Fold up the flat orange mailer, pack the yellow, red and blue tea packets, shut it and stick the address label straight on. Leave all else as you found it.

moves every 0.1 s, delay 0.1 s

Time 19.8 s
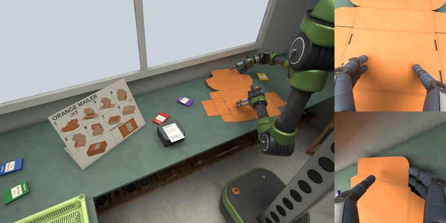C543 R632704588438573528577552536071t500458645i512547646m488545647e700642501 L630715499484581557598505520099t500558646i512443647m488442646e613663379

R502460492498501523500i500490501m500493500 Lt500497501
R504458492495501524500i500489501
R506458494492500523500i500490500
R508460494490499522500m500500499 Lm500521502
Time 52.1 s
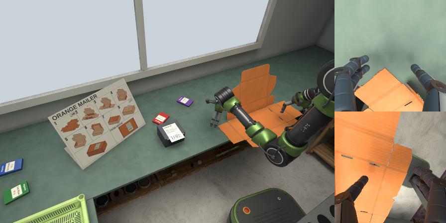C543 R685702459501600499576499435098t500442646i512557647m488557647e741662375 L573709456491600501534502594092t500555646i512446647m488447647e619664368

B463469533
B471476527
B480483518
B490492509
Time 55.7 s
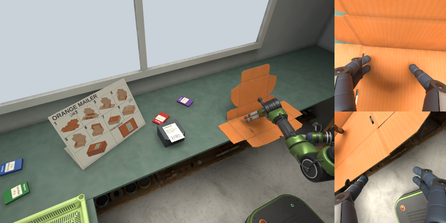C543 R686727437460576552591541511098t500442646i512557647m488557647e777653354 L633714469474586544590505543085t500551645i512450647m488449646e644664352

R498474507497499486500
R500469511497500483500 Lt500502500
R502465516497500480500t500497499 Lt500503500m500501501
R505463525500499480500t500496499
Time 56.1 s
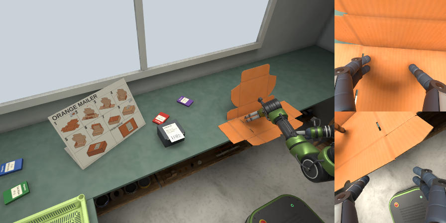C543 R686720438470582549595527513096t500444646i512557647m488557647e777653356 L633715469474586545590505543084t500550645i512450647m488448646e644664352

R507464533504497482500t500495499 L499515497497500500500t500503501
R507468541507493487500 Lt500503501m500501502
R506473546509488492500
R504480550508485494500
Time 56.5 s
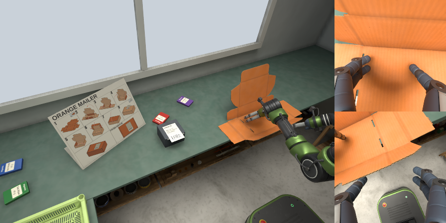C543 R688709447485585550598507518101t500439645i512557647m488557647e772656359 L632714469473586544590505544085t500551645i512450647m488449646e644664352

R503485553505485494500t500502500 Lt500503501
R498494554500487494500
R491503553494489493500t500504501 Lt500504500
R488510545490492493500t500505501
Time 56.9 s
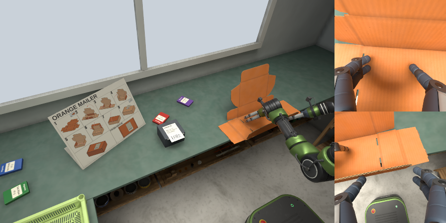C543 R689704462482583553594498535103t500438644i512557647m488557647e759661365 L632714469473586544590505544085t500551646i512450647m488450646e644664352

R488514535489495493500 Lm500500502
R492512523492498495500t500506501
R495508513t500506501
R500500501502502500500t500507502 Lm500499501
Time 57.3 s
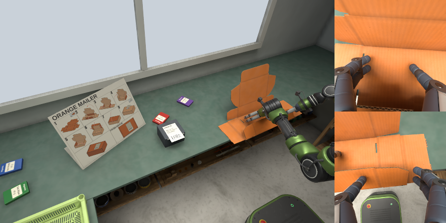C543 R686707473484589542590496543102t500438645i512557647m488557647e749664381 L632714469473586544590506544085t500551646i512450647m488450647e644664352

R505492490508504503500t500508502
R509488479511507505500 Lt500505500
R510488469511508506500t500506501
R508491466509508506500
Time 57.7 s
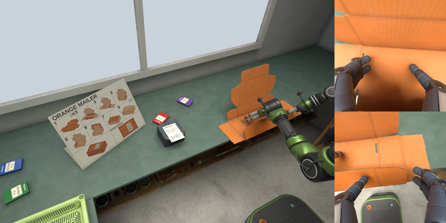C543 R688705470482586548592497540096t500444646i512557647m488557647e754663372 L632714469473586544590506544085t500551646i512450647m488449647e644664352

R504496468506507505500 Lt500505499
R501500473503507504500t500499500
R498504476500508504500t500498500
R498506477498509504500t500497500 Lt500505500m500498501
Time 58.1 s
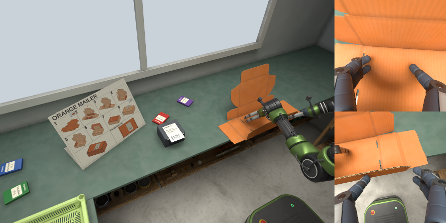C543 R689703461481582554594499533094t500447646i512557647m488557647e761660363 L632714469473586544590506544085t500551645i512450647m488450647e644664352

R498507478497509504500t500496499 Lt500506500
R497508478496509502500
R497509479494509501500
R497507484495507500500t500499500
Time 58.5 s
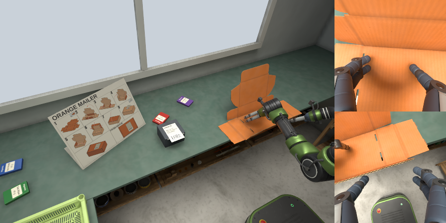C543 R689705453484583554597504523097t500443646i512557647m488557647e768657359 L632714469473586544589506544085t500552645i512450647m488450647e644664352

hold
R499502496498502500500
hold
Lm500497500
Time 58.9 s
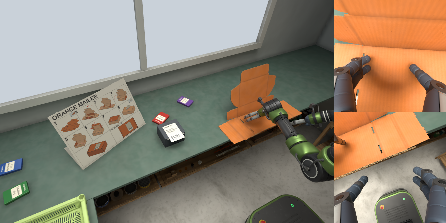C543 R689707449487585551598505517098t500442646i512557647m488557647e771657360 L632714469473586544590506544085t500552645i512450647m488450647e644664352

R499501501
R499496501500498501500t500505500i500495500m500495500
R500477501500492505500t500512500i500488500m500488500 L500515497m500497501
R501459506500486509500i500488500m500488500 Lt500507501
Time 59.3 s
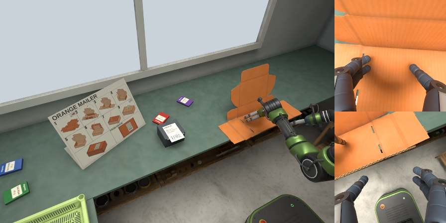C543 R689706448486585551598506518094t500444646i512555647m488555647e771656359 L632714469473586544590505544085t500552645i512450647m488449646e644664352

R501455524500481512500t500511500i500488500m500488500
R502463545501479514500t500505500i500496500m500496500
R502478564501479514500t500516498i500488499m500488499
R503491573501479514500t500504500i500497500m500497500 Lt500507499
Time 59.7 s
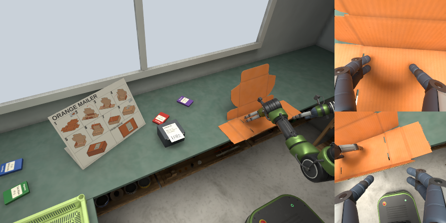C543 R689694454468583547593516534070t500455646i512543647m488543647e761658358 L632714469474586544590505544085t500551646i512450647m488450647e644664352

R502501576501480513500t500514498i500488499m500488499 Lt500507499m500496501
R501507575501480513500t500495500i500503500m500503500
R499512574500481513500
R496516573500481512500t500492501 Lt500508499
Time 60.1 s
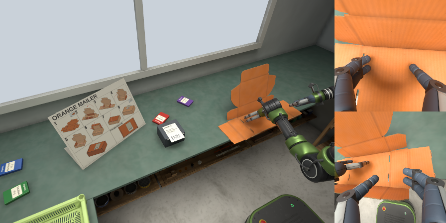C543 R688693477446575537578529555051t500466645i512535646m488535646e747664382 L632714469473586544590505544085t500551646i512450647m488449647e644664352

R491519571500482512500
R486522566501483511500
R479523553500484510500t500499500
R474522539500486509500 Lt500509499
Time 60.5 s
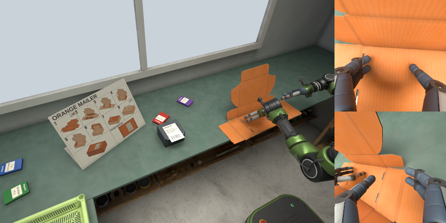C543 R685699500429566524560539570065t500458645i512540646m488541646e743661414 L632714469473586544590506544085t500551646i512450647m488449647e644664352

R476517525500490507500
R481512515500493504500
R488508508500496502500
R492505504500497501500
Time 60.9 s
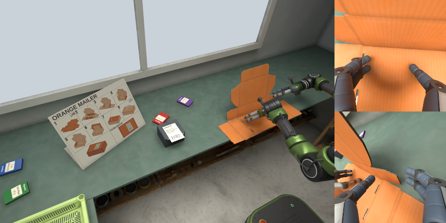C543 R678704511420559514546544577066t500458645i512541646m488541646e740651436 L633714469473586544590506544085t500551646i512450647m488449647e644664352

R490503500499497500500
R486502495498496500500 Lt500510499
R482501492498495500500
R483500490497496501500
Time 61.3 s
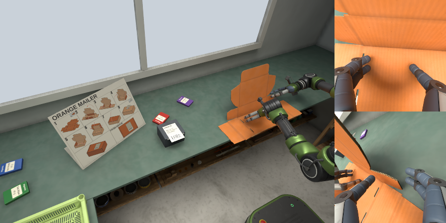C543 R674705511419558510542545579066t500458645i512541646m488541646e738648441 L633714469473586544590506544085t500551645i512450647m488449647e644664352

R493496487495503502500 Lm500496500
R503492482493511504500
R509489475490517503500
R507486470487519502500
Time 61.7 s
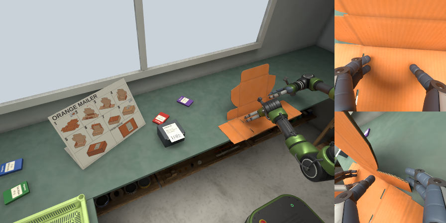C543 R671705507418557509543550576066t500458645i512541646m488541646e738651436 L632714469473586544590505544086t500552645i512450647m488449646e644664352

R501485467484518501500 Lm500496501
R493486467482517502500
R485490467481515502500
R478494468481513501500m500497500
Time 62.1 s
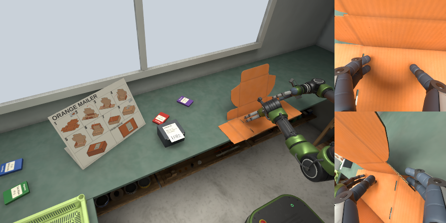C543 R673700497420558516556561557067t500458645i512541646m488543646e741660416 L632714469473586544590505544086t500552645i512450647m488449646e644664352

R473500471482510501500m500497501
R470505474484508501500m500497501
R467510479486506502500
R465512485488506504500
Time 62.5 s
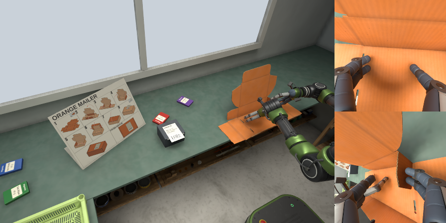C543 R665699487422561514561571535066t500458645i512541646m488542647e741663404 L632714469473586544590505544086t500552645i512450647m488449646e644664352

R465513496487508506500m500498500 Lm500495502
R468513505486510507500i500500501m500499500
R477510508489508505500m500501500
R487506506494505503500 Lt500506500
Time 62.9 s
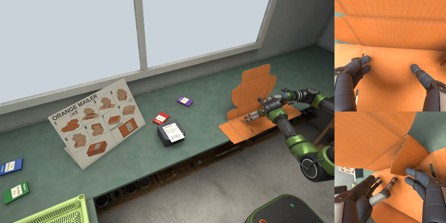C543 R654703484420559512560578519066t500458645i512541646m488540647e739663404 L633714469473586544590506544088t500554645i512450647m488449647e644664352

Lt500503500m500497500
R500501500501500500500i500499500 Lt500495501i500503500m500502500
R511499495506496498500 Lt500490500i500507500m500505500
R522497490511492495500 Lt500487500i500508500m500508500
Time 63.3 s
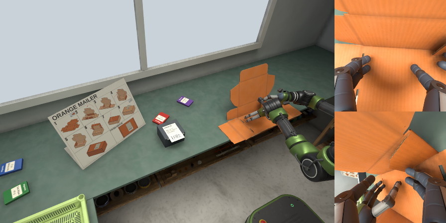C543 R651704485419557512559580513066t500458645i512541647m488541647e739663405 L633714469473586544590506544087t500554645i512451647m488448646e644664352

R531495494513491494500 Lt500489500i500504500
R534494502513492494500 Lt500493501i500499500m500507501
R532495510511493496500 Lt500495501i500497500m500507501
R528497514510495498500 Lt500496501i500496500m500506501
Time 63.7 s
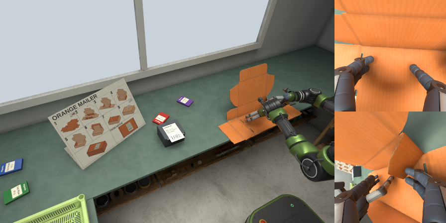C543 R659703484421560513561574528066t500458645i512541647m488541647e741663402 L633715470474586544590505543084t500552645i512456647m488446646e644664352

R524500516510495499500 Lt500497501m500505501
R520501516510495499500 Li500497500m500504501
R514501512508496500500 Lt500497501
Li500498500m500503501
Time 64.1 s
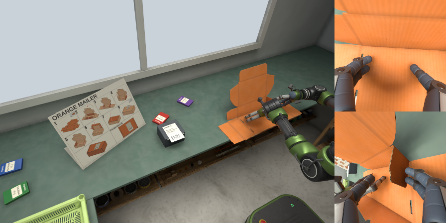C543 R668702489421560515560569540066t500458645i512541647m488541647e742663405 L633715470474586544590505543086t500553645i512452647m488447645e644664352

Lt500498501
hold
hold
hold
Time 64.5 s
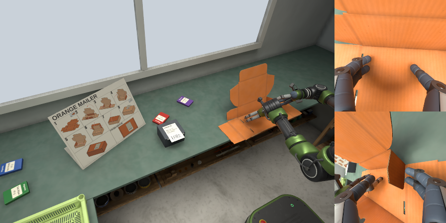C543 R670702490421559516559568544066t500458645i512541647m488541647e742662407 L633715470474586544590505543087t500553645i512451647m488448645e644664352

Li500499500
R498501501
R498501502
hold
R499501501
hold
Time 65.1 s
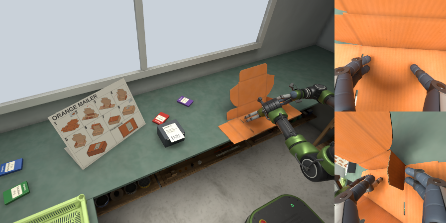C543 R670702491421559516559568544066t500458645i512541647m488541647e741662407 L633715470474586544590505543087t500553645i512450647m488448645e644664352

R499501500
hold
R502498499499500499500
R516484492495502498500
R533469482490503498500
R547462472485505497500
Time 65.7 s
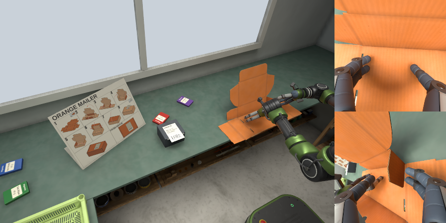C543 R673700489422560515560568541066t500458645i512541647m488541647e742663406 L633715470474586544590505543087t500553645i512450647m488448645e644664352

R553465464482506496500
R555476457480507495500
R555488452479507495500
R552504448477508495500
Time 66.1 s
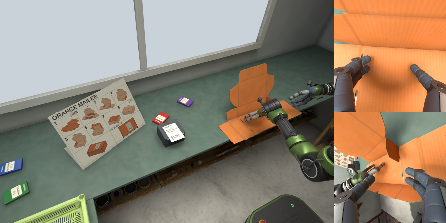C543 R690690478425566508566572523066t500458645i512541647m488541647e745664393 L633715470474586544590505543087t500553645i512450647m488448645e644664352

R544519448476508495500
R524535455475508495500
R502544466475508495500
R480538487476508495500
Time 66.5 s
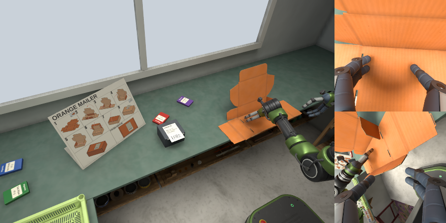C543 R703696461429571497571571497066t500458645i512541647m488541647e744664379 L633715470474586544590505543087t500553645i512450647m488448645e644664352

R466524506479507495500
R465512515484506495500
R470505517488504496500
R477499521493501497500
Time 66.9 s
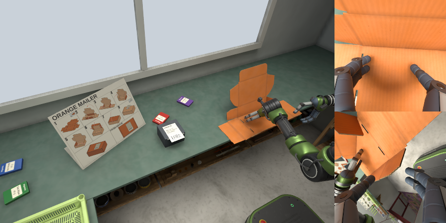C543 R694704462433573486573564476066t500458645i512541647m488541647e746664379 L633715470474586544590505543087t500553645i512450647m488448645e644664352

R480493527496498497500
R480491530498495496500
R477491531499493495500
R473492529501493496500
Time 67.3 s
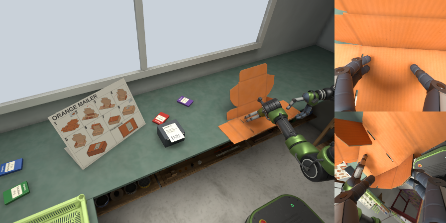C543 R687702469436574480577559475066t500458645i512541647m488541647e745665389 L633715470474586544590505543087t500553645i512450647m488448645e644664352

R469494526502494497500
R465496519504495499500
R463498512505496501500
R463502502504496503500m500500499
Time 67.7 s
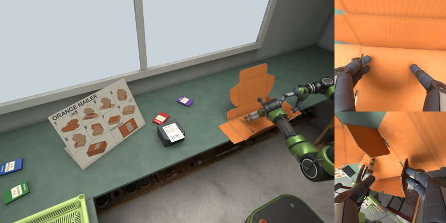C543 R677701477440577477580557482067t500458645i512541647m488542647e743663402 L633715470474586544590505543087t500553645i512450647m488448645e644664352

R464505492502495504500m500498499
R468508483501492506500
R473510477502487507500m500497500
R481510474504483507500
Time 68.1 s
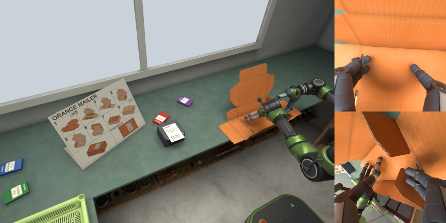C543 R666702474438575475578561489066t500458645i512541647m488542646e740663405 L633715470474586544590505543087t500553645i512450647m488448645e644664352

R487509474506480506500
R491507475508479505500
R494506477508480504500
R497504484506485503500
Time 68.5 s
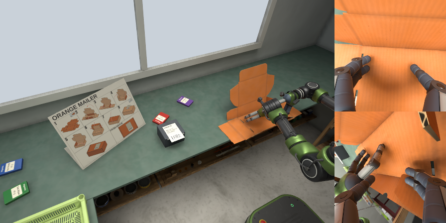C543 R662705466440573467574566511065t500458645i512541647m488540646e739662407 L633715470474586544590505543087t500553645i512450647m488448645e644664352

hold
hold
R499500501499500500500m500501500
R500500507497506499500
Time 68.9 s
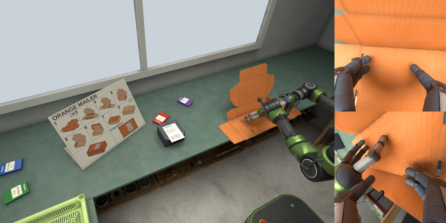C543 R662706463442573464571567521065t500458645i512541647m488540646e738662408 L633715470474586544590505543087t500553645i512450647m488448645e644664352

R500499514494512497500
R502498519493517496500
R504497522493519496500m500502501
R508497524494520496500
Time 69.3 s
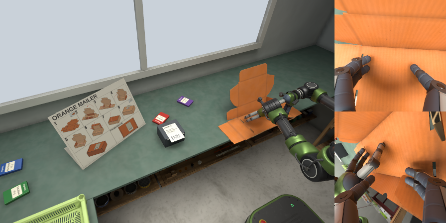C543 R662705467440573467575566507065t500458645i512541647m488540646e738662407 L633715470474586544590505543087t500553645i512450647m488448645e644664352

R511497526495519495500
R516497525497515494500
R520498523499511494500
R521499517500507495500m500499499
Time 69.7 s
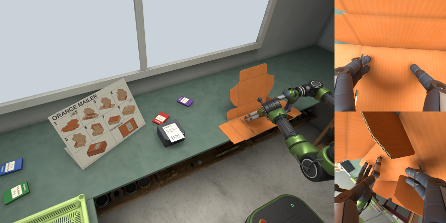C543 R666704475438574475578561489066t500458645i512541647m488542647e740663406 L633715470474586544590505543087t500553645i512450647m488448645e644664352

R521500512500505497500
R521501506499503498500
R521502503498502498500
R515502501
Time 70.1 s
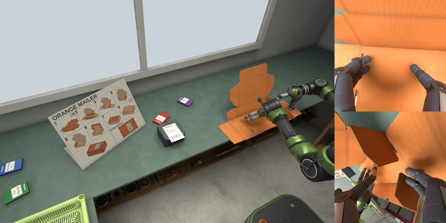C543 R673704479439576478579559484066t500458645i512541647m488541646e741663406 L633715470474586544590505543087t500553645i512450647m488448645e644664352

hold
hold
R500500500
hold
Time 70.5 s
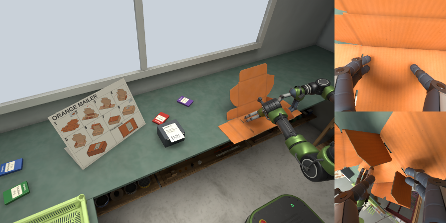C543 R676704479440577478580558483066t500458645i512541647m488541646e742663405 L633715470474586544590505543087t500553645i512450647m488448645e644664352

hold
R502483516503498504500
R505465532506495508500
R506451546509492511500
R505446551510491512500
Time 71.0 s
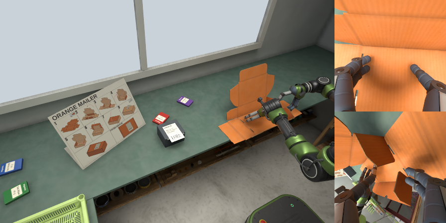C543 R677700483438575479578561486066t500458645i512541647m488541646e742662409 L633715470474586544590505543088t500553645i512450647m488448645e644664352

R503446552510491512500
R500446552510491512500
R497446553510491513500
R494446553511491513500
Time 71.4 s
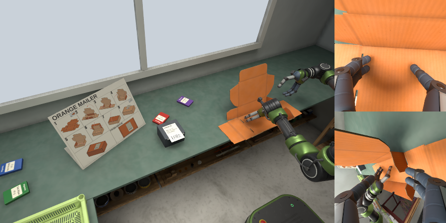C543 R678682500430568480570572501066t500458645i512541647m488541646e741656426 L633715470474586544590505543087t500553645i512450647m488448645e644664352

R491447553511491513500
R486448553511491513500
R479451551511491513500
R470454547511491513500
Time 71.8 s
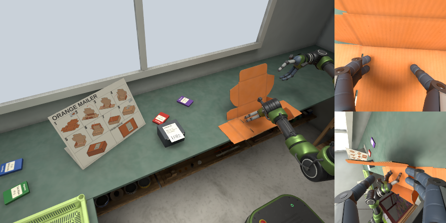C543 R675664517422560480557580517066t500458645i512541647m488541646e739644446 L633715470474586544590505543087t500553645i512450647m488448645e644664352

R456466532511491513500
R446480515511491513500
R446498494510492512500
R454509481509493510500
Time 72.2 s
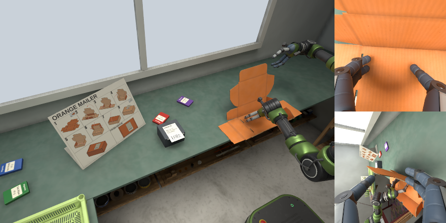C543 R663652530416550478541585533066t500458645i512541647m488541646e732623465 L633715470474586544590505543087t500553645i512450647m488447645e644664352

R467513478507495507500
R478511483505497505500
R487508489503498503500
R491505492
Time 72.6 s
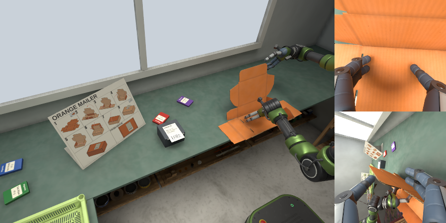C543 R650655524413543476531585543066t500458645i512541647m488541646e725620465 L633715470474586544590505543087t500553645i512450647m488447645e644664352

R488503492
R483501490
R479500488
R478499487499500500500
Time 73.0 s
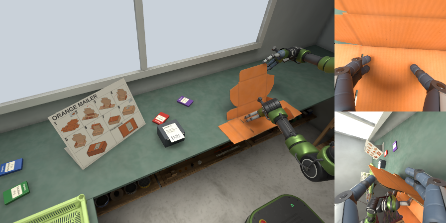C543 R647656521413542476529585544066t500458645i512541647m488541646e723622463 L633715470474586544590505543087t500553645i512450647m488447645e644664352

R483500487495499495500
R489500489489499489500
R494500490486498484500
R496501490484498481500
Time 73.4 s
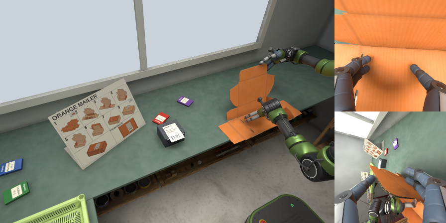C543 R641656517415545473533585540066t500458645i512541647m488541646e721626460 L633715470474586544590505543087t500553645i512450647m488447645e644664352

R497501490483498481500
R497501491483498480500
R497501490483498481500
R498502488485498482500
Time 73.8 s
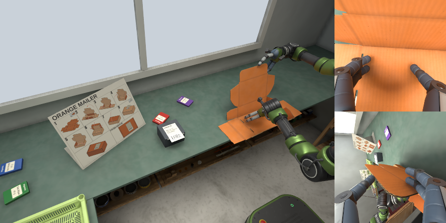C543 R640656514427556462550583526067t500457645i512541647m488541646e719625460 L633715470474586544590505543087t500553645i512450647m488447645e644664352

R502504477490495489500
R507507465497491496500t500505500i500498499m500496500
R509517456501492497500t500509500i500495499m500494500
R509525455503494494500t500508500m500495500
